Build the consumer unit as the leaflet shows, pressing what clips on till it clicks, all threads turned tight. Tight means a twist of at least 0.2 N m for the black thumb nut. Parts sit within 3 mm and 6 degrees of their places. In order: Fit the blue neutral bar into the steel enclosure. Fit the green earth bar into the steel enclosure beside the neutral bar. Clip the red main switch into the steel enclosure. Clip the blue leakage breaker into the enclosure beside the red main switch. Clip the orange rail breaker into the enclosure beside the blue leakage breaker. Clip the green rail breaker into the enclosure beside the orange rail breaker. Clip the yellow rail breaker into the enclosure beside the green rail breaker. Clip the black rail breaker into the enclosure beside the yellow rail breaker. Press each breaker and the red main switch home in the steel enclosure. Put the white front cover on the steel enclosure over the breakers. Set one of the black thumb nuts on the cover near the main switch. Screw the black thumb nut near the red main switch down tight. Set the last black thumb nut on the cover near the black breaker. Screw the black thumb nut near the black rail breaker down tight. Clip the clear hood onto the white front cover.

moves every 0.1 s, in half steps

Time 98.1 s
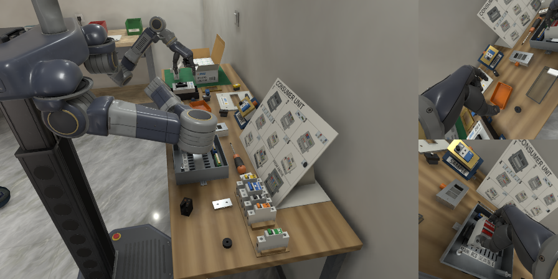C534 R482639464500600501598500518024t516522624i516576625m506545563r490543556l478542551e489586388 L468608553500600500403500526049t515497624i515409626m506456574r490460566l479461560e389609557

R499510493499504498500
R498514494500504500500
R497514500
R498516504
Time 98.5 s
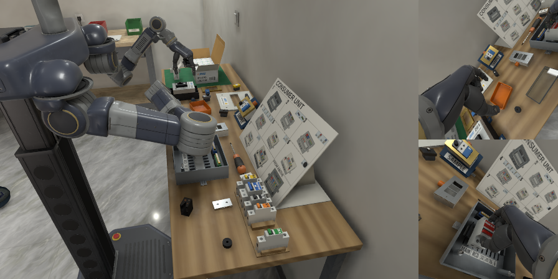C534 R482642464501600500599499515024t516522624i516576625m506545563r490543556l478542551e489588389 L468608553500600500403500526049t515497624i515409626m506456574r490460566l479461560e389609557

R497516505
R497514503
R497512500
R499510498
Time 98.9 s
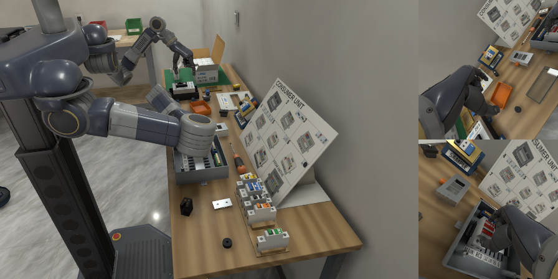C534 R481646465501600500599499515024t516522624i516576625m506545563r490543556l478542551e488590390 L468608553500600500403500526049t515497624i515409626m506456574r490460566l479461560e389609557

R497506497t503520495i501480496r500501500e500496503
R497502497
hold
hold
R499506496
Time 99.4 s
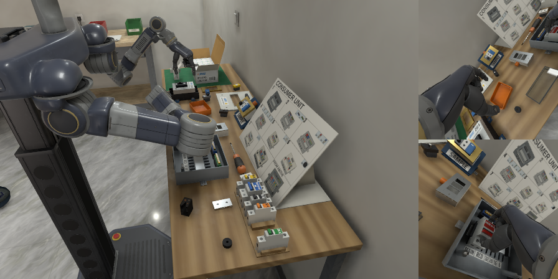C534 R481646465501600500599499516024t516522624i515576625m506545563r490543556l478542551e488590390 L468608553500600500403500526049t515497624i515409626m506456574r490460566l479461560e389609557

R499512496
R499520496
R499526496
R499532496t501520495i503479496
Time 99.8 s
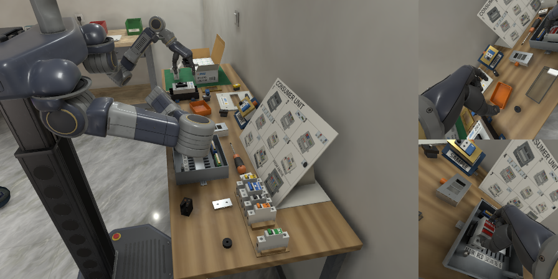C534 R481647465501600501599499516023t516522624i514576625m506545563r490543556l478542551e488591389 L468608553500600500403500526049t515497624i515409626m506456574r490460566l479461560e389609557

R499534496
R499536496
hold
hold
R498524494
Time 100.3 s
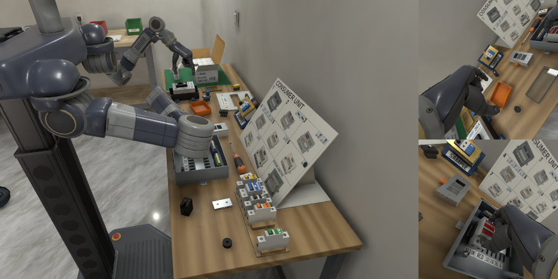C534 R482647465501600502599498515024t515522623i515576625m506545563r490543556l478542551e488591389 L467608553500600500403500526049t515497624i515409626m506456574r490460566l479461560e389609557

R498512494
R497502497
R497492497e502490506
R496490495
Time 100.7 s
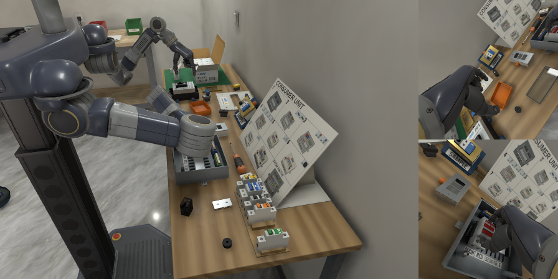C534 R482647465500600500599500515024t516521624i515576625m506545563r490543556l478542551e488590390 L468608554500600500403500526049t515497624i515409626m506456574r490460566l479461560e389609557

hold
hold
hold
R497494497t500515497i501484497
Rt500505499i500494499
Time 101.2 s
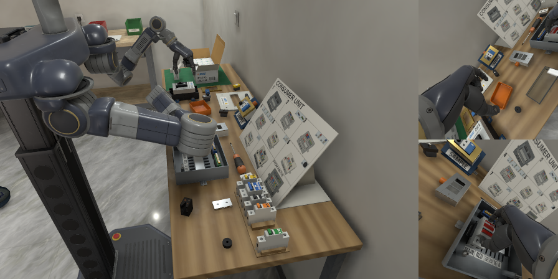C534 R482646465501600500599499516024t516522624i515576625m506545563r490543556l478542551e488590390 L468608554500600500403500526049t515497624i515409626m506456574r490460566l479461560e389609557

Rt500499500i500501500
Rt500498500i500502500
Rt500497500i500503500
Rt500496500i500503500
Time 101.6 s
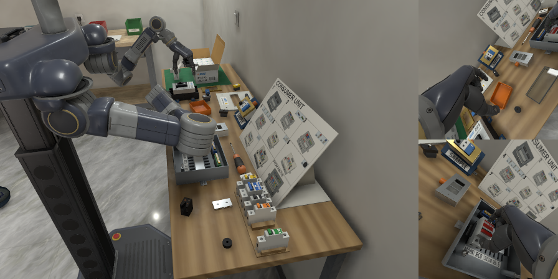C534 R481646465501600500599499516028t516520624i515580626m506545563r490543556l478542551e488590390 L468608553500600500403500526049t515497624i515409626m506456574r490460566l479461560e389609557

Rt500492500i500506500m500499505r500498503l501498502
Rt499493500i500503500m500500506r500499503l500499503
Rt499495500m500500506r500498506l501498505
Ri500499500m500500506r500499504l500499503
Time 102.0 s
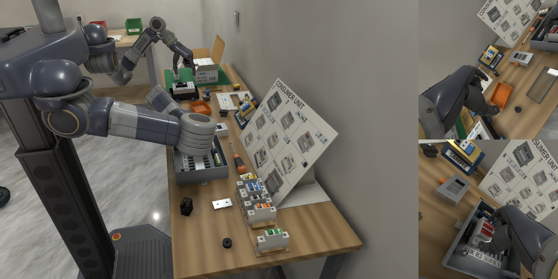C534 R481646465501600500599499516037t515512624i515584626m506544570r490541561l479540555e488590390 L468608553500600500403500526049t515497624i515409626m506456574r490460566l479461560e389609557

Rm500499505
Rr500500502l500500502
Rr500500502
Rm500500501r500500502
Rr500500502l500500502
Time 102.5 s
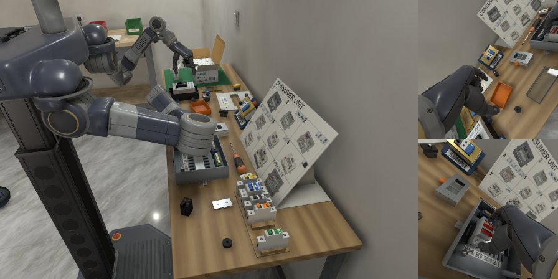C534 R481646465501600500599499516037t515511624i515583626m506544574r490541564l478540558e488590390 L468608553500600500403500526049t515497624i515409626m506456574r490460566l479461560e389609557

R499496498t500498500i500501500
R499476498l501500501
R500454494
R510438481r500499501e506468482
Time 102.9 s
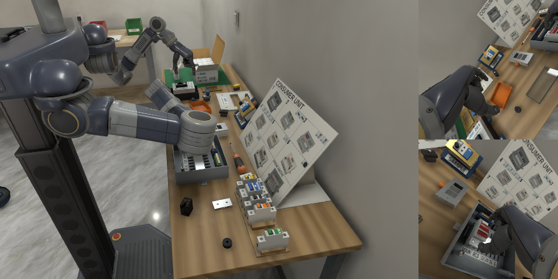C534 R482639464501600500599499516039t515509624i515584626m506544574r490541566l479540559e489588389 L468608554500600500403500526049t515497624i515409626m506456574r490460566l479461560e389609557

R521434466e506462461
R537452442e498470428
R550474423e488484400
R556488412e476486386
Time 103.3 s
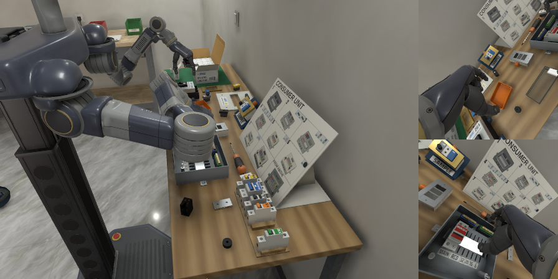C534 R491630451501600500599499516040t515509624i515584626m506544574r490540566l479540559e488582374 L468608553500600500403500526049t515497624i515409626m506456574r490460566l479461560e389609557

R559496409
R559500409
R561500411e448494402
R561500411e443490409
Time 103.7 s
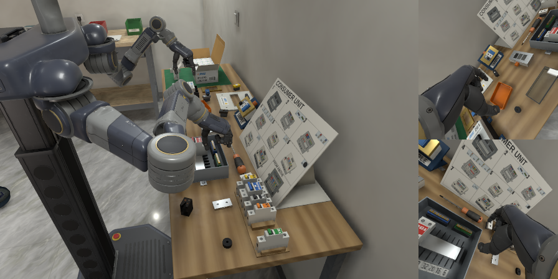C534 R503630434500600500599500516040t515509624i515584626m506544574r490540566l479540559e479580350 L468608553500600500403500526049t515497624i515409626m506456574r490460566l479461560e389609557

R559500409e440490417
R559498409
R561498411
R559498412e448492452
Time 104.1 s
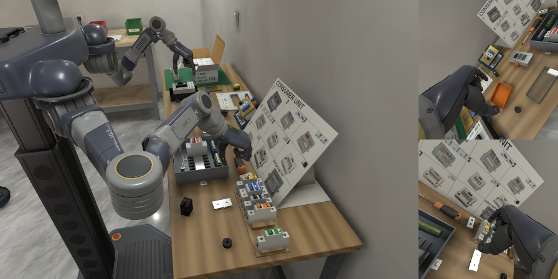C534 R519630412500600500599500516040t515509624i515584626m506544574r490540566l479540559e465579334 L468608553500600500403500526049t515497624i515409626m506456574r490460566l479461560e389609557

R556502415499498498500
R547512428
R534524447500500500500
R519534470
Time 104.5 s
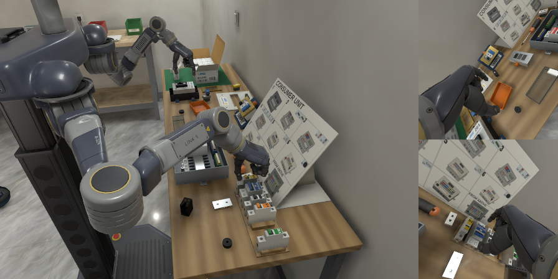C534 R528634398500600500599500516040t515509624i515584626m506544574r490540566l479540559e457580328 L468608553500600500403500526049t515497624i515409626m506456574r490460566l479461560e389609557

R506536489
R499524498
hold
R497500500
hold
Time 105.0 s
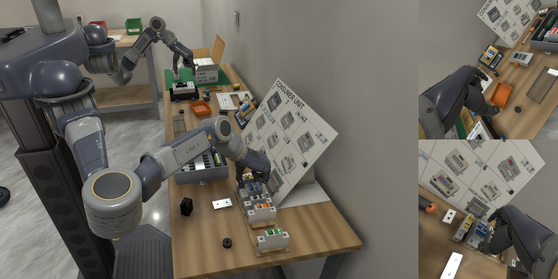C534 R529638397501600500599500516040t515509624i515584626m506544574r490540566l479540559e456583328 L468608553500600500403500526049t515497624i515409626m506456574r490460566l479461560e389609557

R499500498
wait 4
R497498500
hold
Re504490502
R498500501
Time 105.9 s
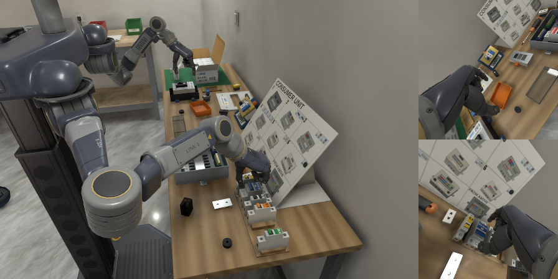C534 R529638397500600500599500516040t515509624i515584626m506544574r490540566l479540559e457582328 L468608553500600500403500526049t515497624i515409626m506456574r490460566l479461560e389609557

hold
hold
R500516503
R502532506
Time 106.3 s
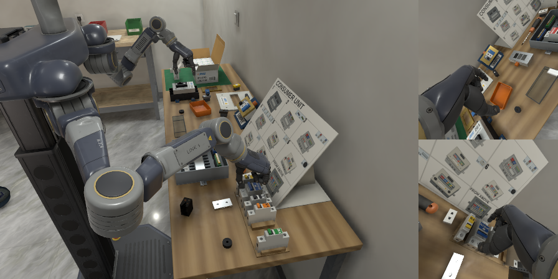C534 R529641398500600500599500516040t515509624i515584626m506544574r490540566l479540559e457583328 L468608553500600500403500526049t515497624i515409626m506456574r490460566l479461560e389609557

R501538504
R498534501
R498518501
R499504498
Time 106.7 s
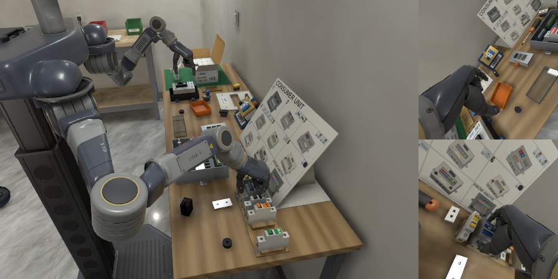C534 R529646399501600500599499516039t515509624i515584626m506544574r490540566l479540559e457587330 L468608553500600500403500526049t515497624i515409626m506456574r490460566l479461560e389609557

hold
hold
Rt500504500i500496500
Rt500505500i500495500
Rt500505500
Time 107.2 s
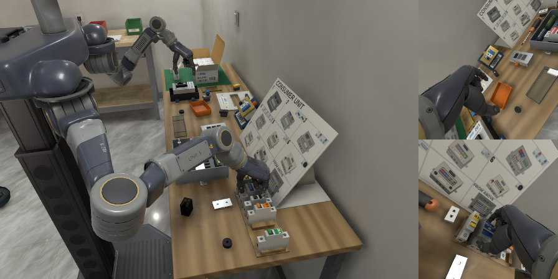C534 R529646399501600500599499516035t515512624i515581626m506544574r490540566l479540559e457587329 L468608553500600500403500526049t515497624i515409626m506456574r490460566l479461560e389609557

Rt500505500i500495500
Ri500495500
Rt500504500i500495500
Rt500504500i500495500
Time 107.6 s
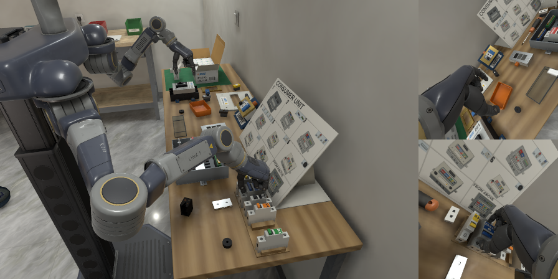C534 R529646399501600500599499516030t515515624i515577626m506544574r490540566l479540559e457587329 L468608553500600500403500526049t515497624i515409626m506456574r490460566l479461560e389609557

Rt500504500i500494500
Rt500499500i500494500
Ri500494500
Ri500493500
Ri500493499
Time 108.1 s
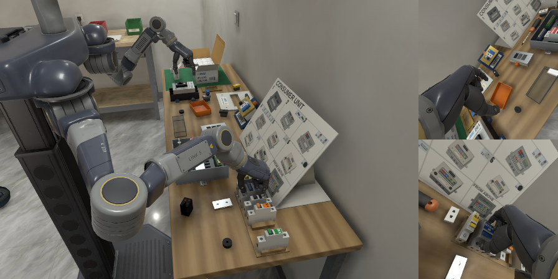C534 R530646399501600500599499516029t515514624i515573626m506544574r490540566l479540559e457587329 L468608553500600500403500526049t515497624i515409626m506456574r490460566l479461560e389609557

Ri500491499
Rt501506500i501493499r500500499
Rt501515498i502487497m500500498r500500498l500500498
Rt502523496i503480494m500500497r500500497
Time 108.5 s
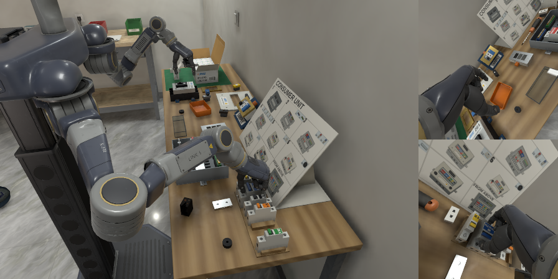C534 R529646399501600500599499516027t515515624i515570626m506544573r490540565l479540558e457587329 L468608553500600500403500526049t515497624i515409626m506456574r490460566l479461560e389609557

Rt502524495i503478493m500500497r500500497l500500497
Rt501524495i503478493m500500497r500500497
Rm500500497r500500497l501501498
Rm500500497r500500497l501501498
hold
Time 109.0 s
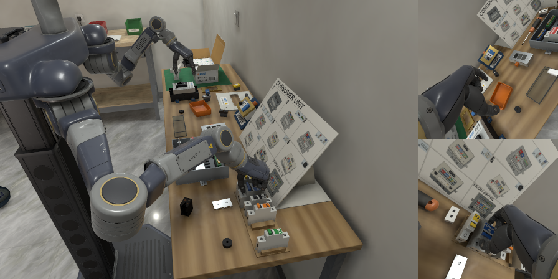C534 R529646399501600500599499516026t515516624i515569625m506544568r490540560l479541554e457587329 L468608553500600500403500526049t515497624i515409626m506456574r490460566l479461560e389609557

R497498500m500500497r500500497l500500498
R497480500
R499454498m500500497r500501498l500500498e506470498
R499424498e506452495
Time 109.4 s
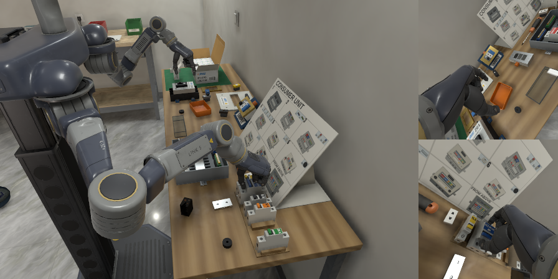C534 R529640398500600500599500516026t515516624i515570625m506544565r490540558l479541552e458584329 L468608553500600500403500526049t515497624i515409626m506456574r490460566l479461560e389609557

R497406503m500501498r500501499l500501499e507448496
R488404513e511448501
R475414529m500501499r499501499l500501499e515450505
R459440551
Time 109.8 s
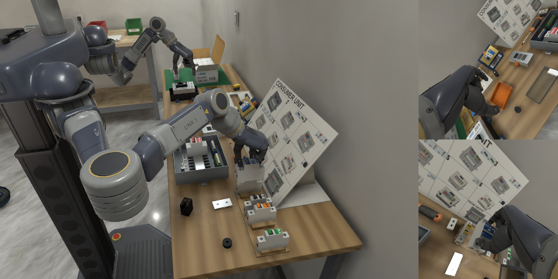C534 R526621403501600500599499516027t514516624i515570625m506545563r490541557l478542551e460573329 L468608553500600500403500526049t515497624i515409626m506456574r490460566l479461560e389610558

R445464568
R435484577r500502499
R433494581e549488542
R433498581e554484554
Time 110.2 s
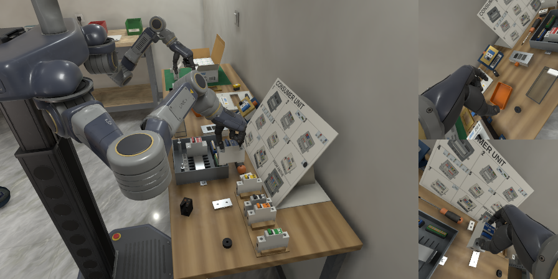C534 R512618421501600500599499516027t514516624i515570625m506545563r490543556l478542551e468570336 L468607553500600500403500526049t515497624i515409626m506456574r490460566l479461560e389609557

R433500581e559490568
R433500581e559494578
R433498581e557492588
R433500581e553496599
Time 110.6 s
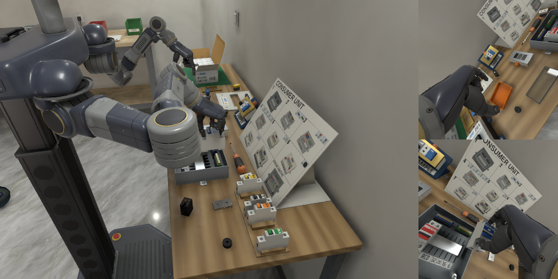C534 R497618439501600500599499516027t514516624i515570625m506545563r490543556l478542551e481568353 L468608553500600500403500526049t515497624i515409626m506456574r490460566l479461560e389609557

R433504581e547500607
R439522571e535510602
R450542556e523522585
R467562536e513532558 Le503498500
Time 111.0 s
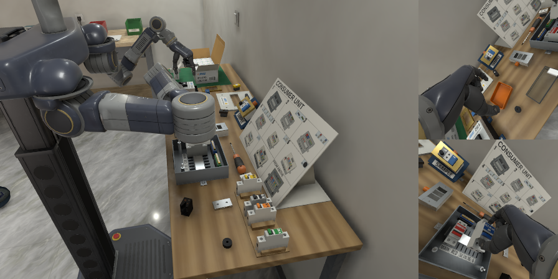C534 R486625454501600500599499516027t514516624i515570625m506545563r490543556l478542551e489570375 L468608554500600500403500526049t515497624i515409626m506456574r490460566l479461560e388609557

R483574517e505536530
R493564504
R496544498
R497522497
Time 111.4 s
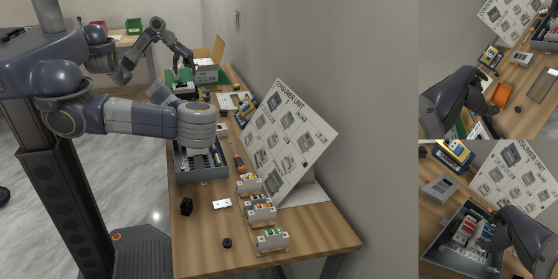C534 R484638455500600500599500516027t514516624i515570625m506545563r490543556l478542551e490577380 L468608553500600500403500526049t515497624i515409626m506456574r490460566l479461560e389609557

R499506498
hold
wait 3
R497498497
R499498496
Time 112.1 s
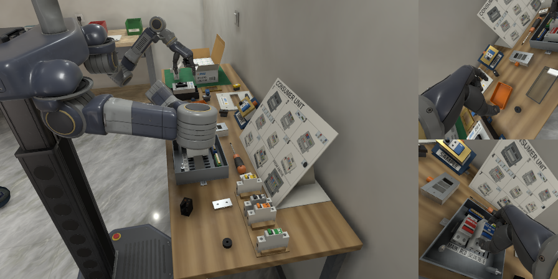C534 R485638455500600500599500516027t514516624i515570625m506545563r490543556l478542551e490577380 L468608553500600500403500526049t515497624i515409626m506456574r490460566l479461560e389609557

R499498496
hold
hold
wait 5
R498504501
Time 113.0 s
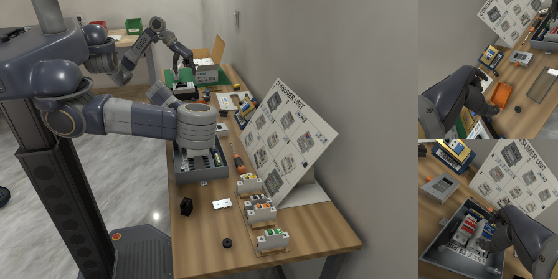C534 R485638455501600500599499516027t514516624i515570625m506545563r490543556l478542551e490577379 L468608553500600500403500526049t515497624i515409626m506456574r490460566l479461560e389609557

R500512506502502499500
R498514507
R498514504
R498516501
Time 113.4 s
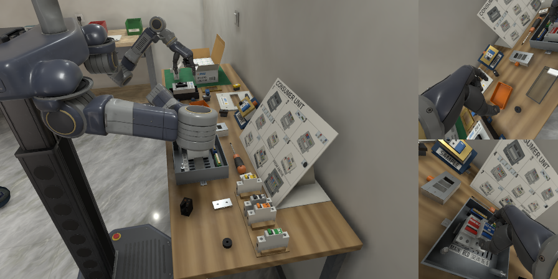C534 R485642456501600500599499515027t514516624i515570625m506545563r490543556l478542551e490580381 L468608554500600500403500526049t515497624i515409626m506456574r490460566l479461560e389609557

R497518500e500504506
R497514500
R499512498
R499510498
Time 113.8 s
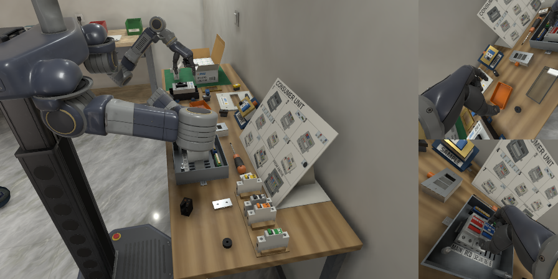C534 R485646457501600500599499515027t514516624i515570625m506545563r490543556l478542551e489581382 L468608553500600500403500526049t515497624i515409626m506456574r490460566l479461560e389609557

R499506498
hold
hold
R499506496
R499512496
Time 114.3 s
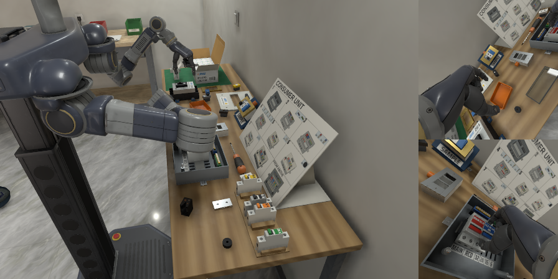C534 R485646457501600501599499515027t514515624i515569625m506545563r490543556l478542551e489582382 L468608553500600500403500526049t515497624i515409626m506456574r490460566l479461560e389609557

R497520497
R499526496
R499532496
R497534497
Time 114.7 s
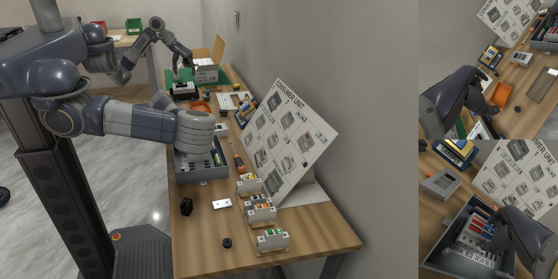C534 R485647457501600501599499515027t514514624i515568625m506545563r490543556l478542551e489583381 L468608553500600500403500526049t515497624i515409626m506456574r490460566l479461560e389609557

R496536495
hold
hold
R496524495
R496512495e501498507
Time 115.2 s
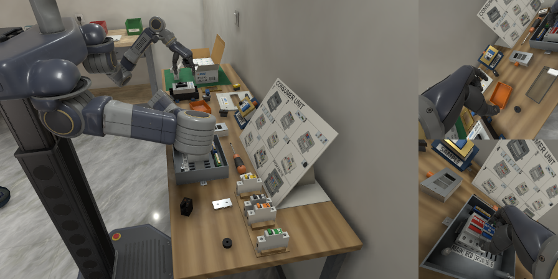C534 R485647457501600501599499515027t514515624i515569625m506545563r490543556l478542551e489583381 L468608553500600500403500526049t515497624i515409626m506456574r490460566l479461560e389609557

R496502495e501492510
R495494497
R495492497
hold
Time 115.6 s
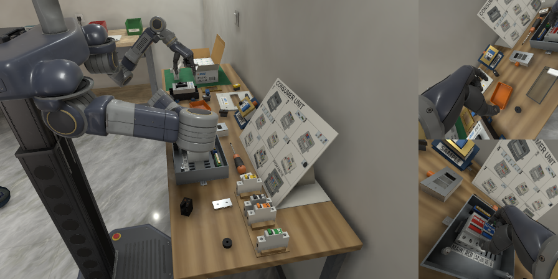C534 R485646457501600500599499515027t514515624i515569625m506545563r490543556l478542551e489582382 L468608554500600500403500526049t515497624i515409626m506456574r490460566l479461560e389609557

R497492497
hold
R497494497t501517498i502482496
Rt500506500i501494499
Rt500499500i500501500
Rt500498500i500502500
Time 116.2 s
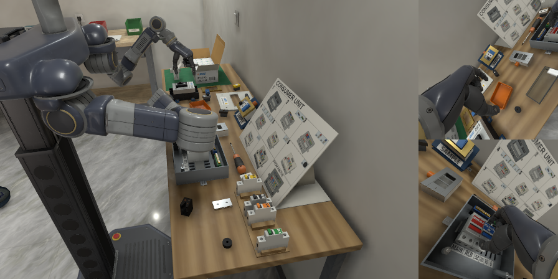C534 R485646457501600500599499516028t514515625i514571626m506545563r490543556l478542551e489581382 L468608553500600500403500526049t515497624i515409626m506456574r490460566l479461560e389609557

Rt500497499i500502499
Rt500496499i500503499
Rt500494500i500512500m500499505r500498504l500498504
Rt500498500i500510500m500498507r500499504l500499503
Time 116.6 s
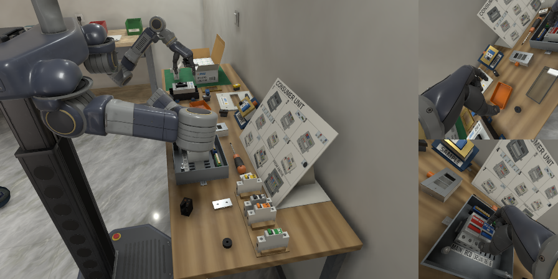C534 R484646457501600500599499515036t514510624i514577625m506544564r490542557l478541552e489581382 L468608553500600500403500526049t515497624i515409626m506456574r490460566l479461560e389609557

Ri501506500m500499507r500498506l501498505
Rt501502500m500500506r500500504l500500503
Rr500500503l500500503
Rr500500502l500500502
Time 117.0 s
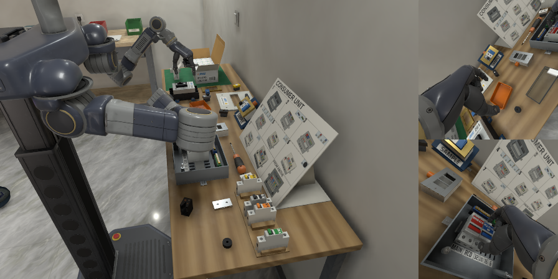C534 R484646457501600500599499515038t515510624i515583625m506543573r490541563l478540557e489581382 L468608553500600500403500526049t515497624i515409626m506456574r490460566l479461560e389609557

Rm500500501r500500502
Rr500500502l500500501
Rl501500501
R499496498t500499500i500501500r500499501
R499476498r500499501
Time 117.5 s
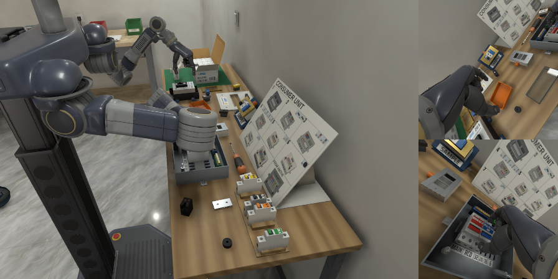C534 R485645457501600500599499515038t515510624i515584625m506543574r490541566l479540559e489581382 L468608553500600500403500526049t515497624i515409626m506456574r490460566l479461560e389609557

R500454494l500499501
R507440481e500462476
R517436464
R531450441
